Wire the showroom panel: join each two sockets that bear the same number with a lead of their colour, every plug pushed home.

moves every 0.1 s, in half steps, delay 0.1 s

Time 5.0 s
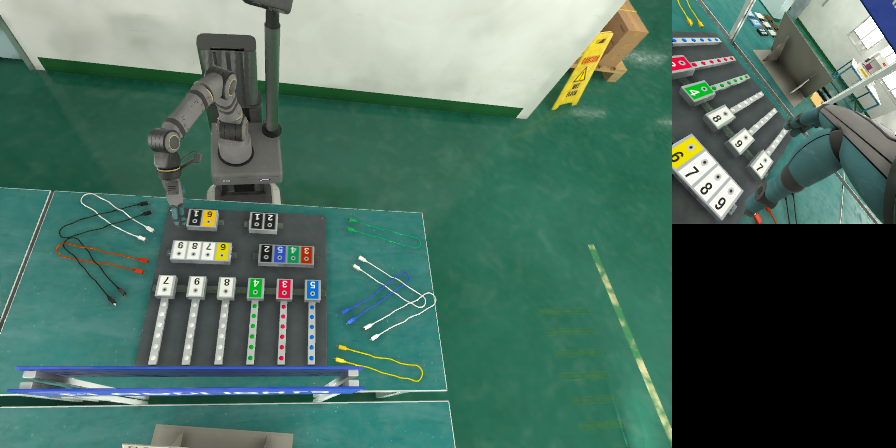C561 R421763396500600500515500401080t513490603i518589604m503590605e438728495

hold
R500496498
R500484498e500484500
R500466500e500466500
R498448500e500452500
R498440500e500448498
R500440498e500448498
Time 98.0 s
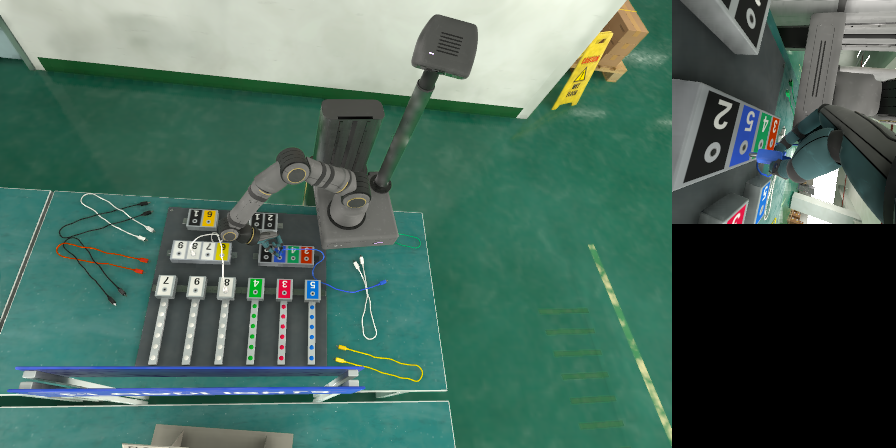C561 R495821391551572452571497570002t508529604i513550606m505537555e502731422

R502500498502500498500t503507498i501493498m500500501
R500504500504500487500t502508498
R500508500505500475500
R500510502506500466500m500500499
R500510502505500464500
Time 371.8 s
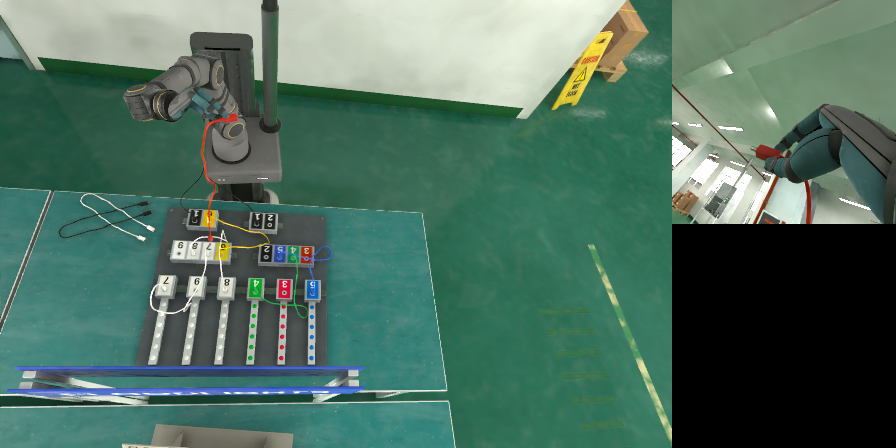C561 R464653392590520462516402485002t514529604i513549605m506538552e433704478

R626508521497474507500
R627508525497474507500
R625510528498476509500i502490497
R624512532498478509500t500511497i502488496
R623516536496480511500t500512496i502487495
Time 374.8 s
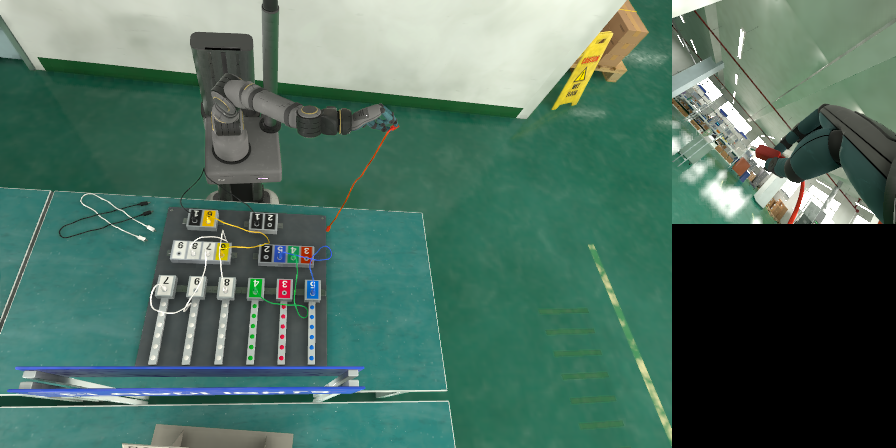C561 R563681426586551500551414510003t514528605i513549605m506538552e452708465

hold
hold
hold
hold
hold
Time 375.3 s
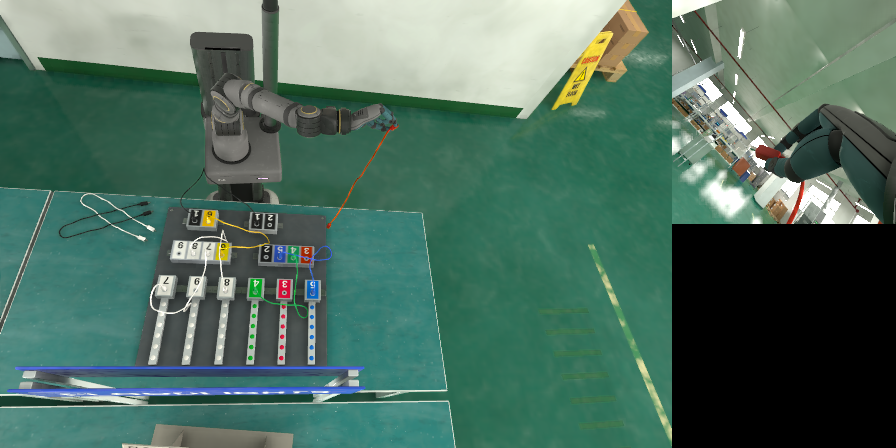C561 R563681426586551500551414510003t514528605i513549605m506538552e452708465

hold
hold
hold
hold
hold
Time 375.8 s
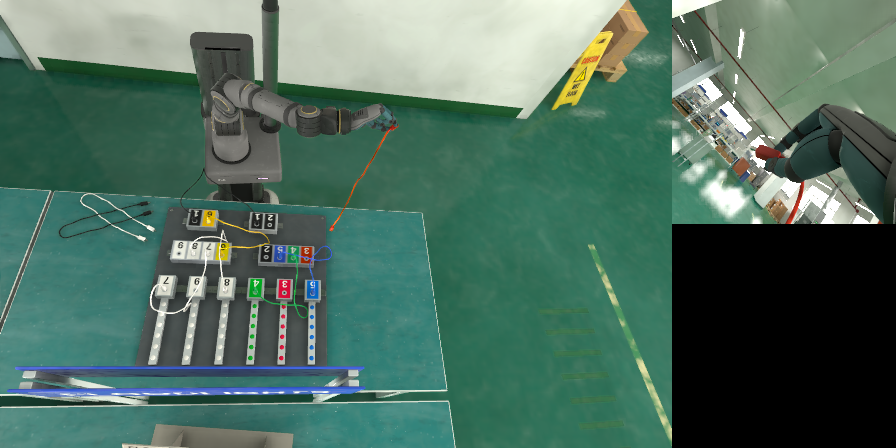C561 R563681426586551500551414510003t514528605i513549605m506538552e452708465

hold
hold
hold
hold
Rt501509497i501492498
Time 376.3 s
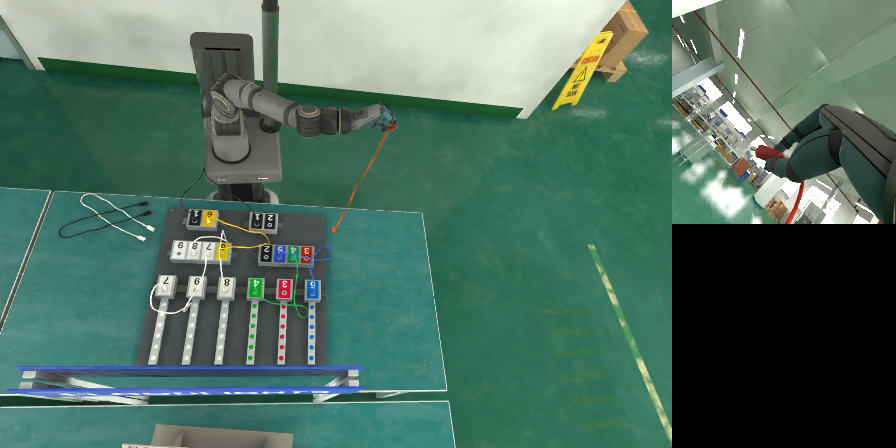C561 R563681426586551500551414510003t514528605i513549605m506538552e452708465

hold
hold
hold
hold
hold
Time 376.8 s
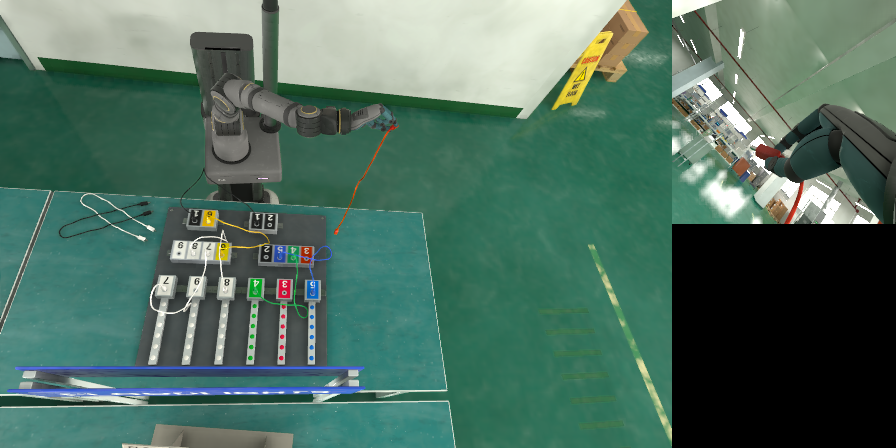C561 R563681426586551500551414510002t514529604i513550606m506538552e452708465

hold
hold
hold
hold
hold
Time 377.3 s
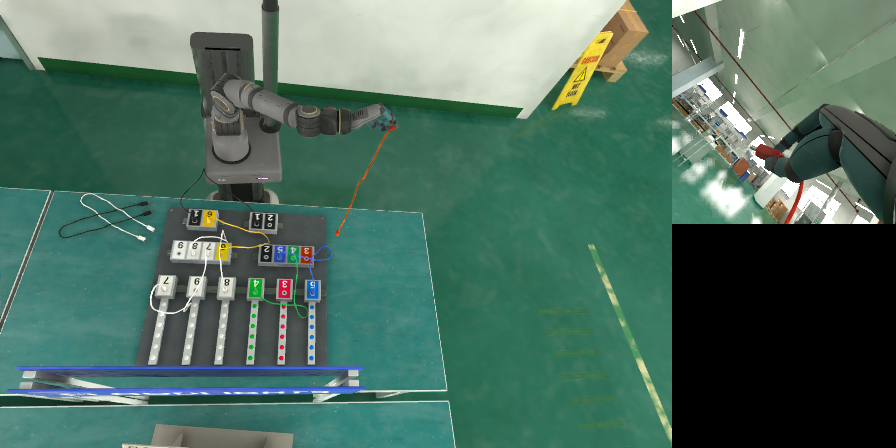C561 R563681426586551500551414510002t514529604i513550606m506538552e452708465

hold
hold
hold
hold
hold
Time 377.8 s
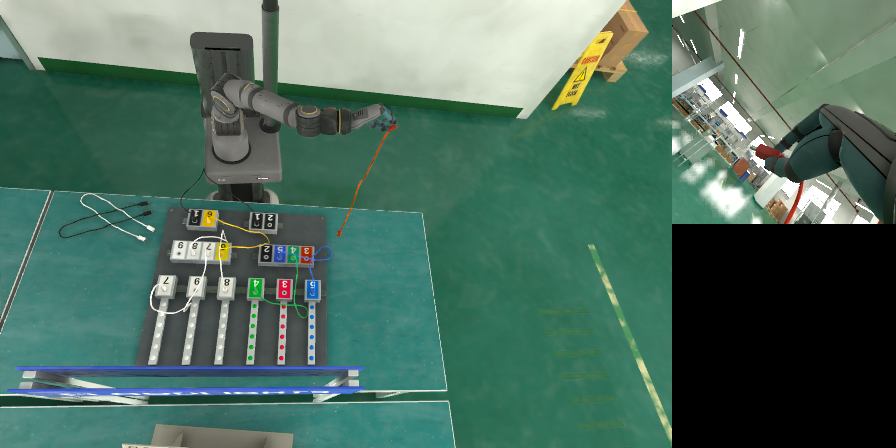C561 R563681426586551500551414510002t514529604i513550606m506538552e452708465

hold
hold
hold
hold
hold
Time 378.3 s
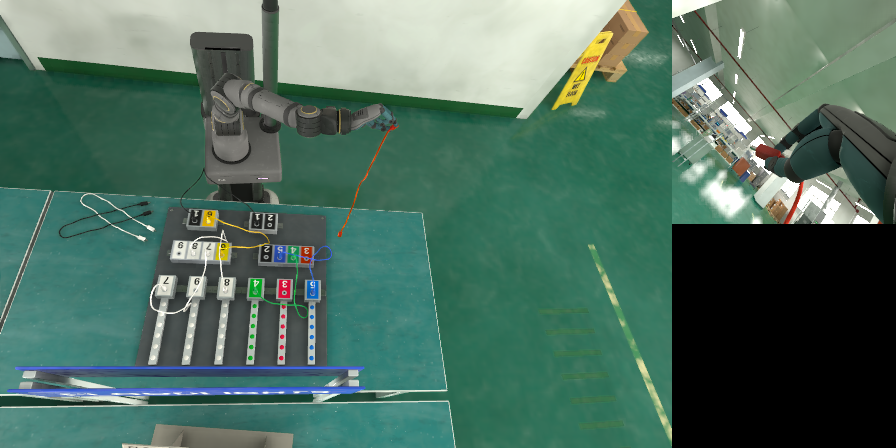C561 R563681426586551500551414510002t514529604i513550606m506538552e452708465

hold
Rt499508498
hold
hold
hold
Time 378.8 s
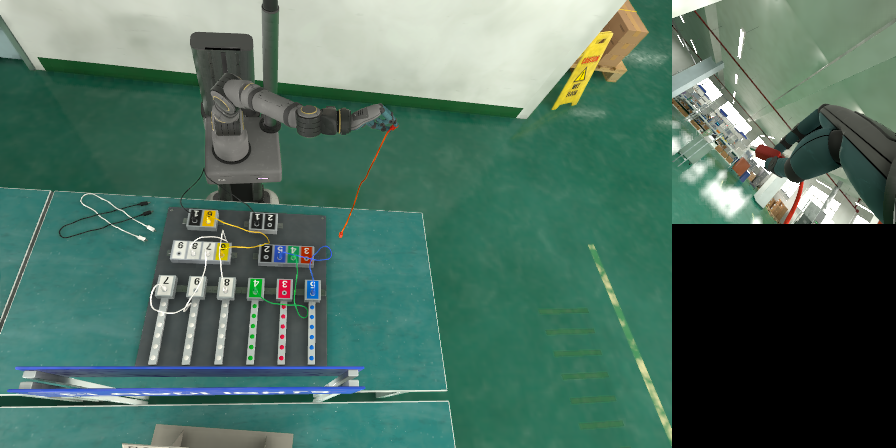C561 R563681426586551500551414510003t514528605i513550606m506538552e452708465

hold
hold
hold
hold
hold
